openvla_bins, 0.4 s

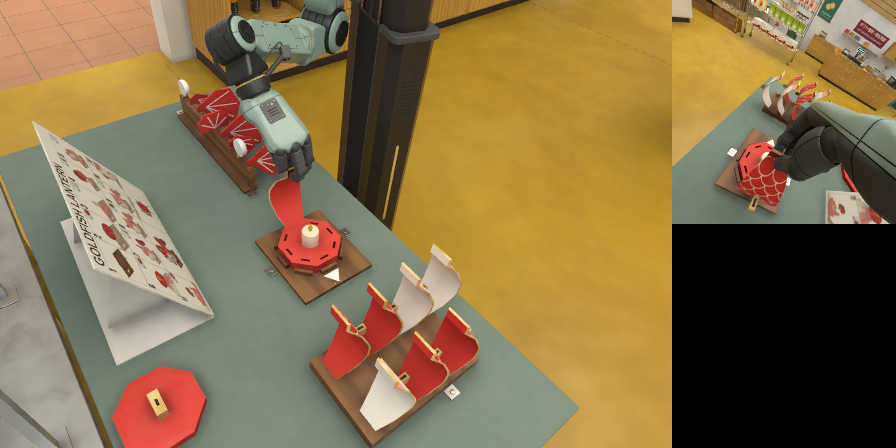R -82 -113 936, 6 62 78, 59 61 -53, 0, tips 19 47 149, 30 66 150, 8 66 150, -13 51 67. Base. Camera 1584, 6 -68 -73

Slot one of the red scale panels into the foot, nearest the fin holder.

128 128 128 128 128 128 10 127 117 131 129 135 130 129 135 130 128 128 128 128 128 128
